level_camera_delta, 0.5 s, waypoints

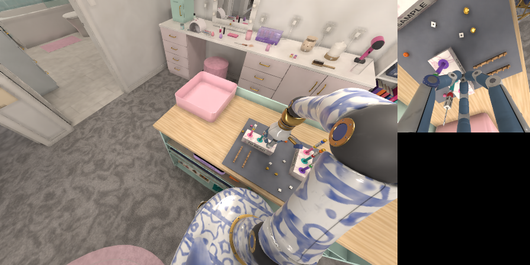R 352 578 326, 1 100 0, -100 1 4, 9, tips 0 -13 147, 9 6 146, -12 8 147. Base. Camera 716, 0 83 56, 100 0 0

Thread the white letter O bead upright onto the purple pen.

R543426525500501500491t500506498i495497498m507494496 B500500500
